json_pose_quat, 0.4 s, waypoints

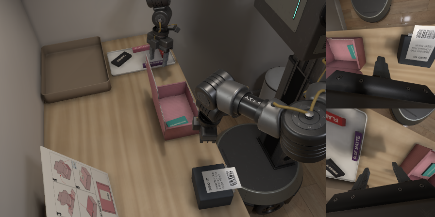R 514 -225 912, 14 10 -99, -57 82 0, 64. L 469 250 953, 0 -17 -99, 26 95 -16, 0. Camera 713 779 1770, -13 -64 -76, -97 24 -3
{"right": {"position": [0.514, -0.225, 0.912], "rotation": [0.083, -0.299, 0.950, 0.025], "gripper": 0.064}, "left": {"position": [0.469, 0.250, 0.953], "rotation": [0.012, 0.130, 0.988, -0.085], "gripper": 0.000}}

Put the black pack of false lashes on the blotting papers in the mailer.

{"right": {"position": [0.617, -0.355, 0.891], "rotation": [0.080, -0.320, 0.944, 0.028]}, "left": {"position": [0.470, 0.250, 0.953], "rotation": [0.012, 0.129, 0.988, -0.084]}}
